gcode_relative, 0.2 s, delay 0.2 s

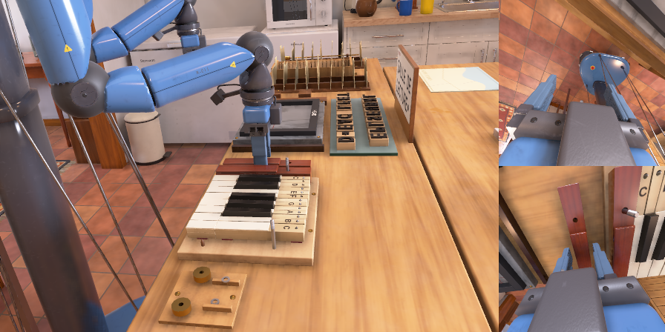R 408 -135 920, 0 0 -100, -34 -94 0, 42. L 300 300 1010, 0 0 -100, 0 -100 0, 94. Base. Camera 267 -950 1294, 12 89 -43, 98 -17 -9

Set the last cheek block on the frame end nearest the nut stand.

T1 G91 G1 X0.1 Y0.1 Z0.4 A0.0 B0.0 C0.0 S20.6
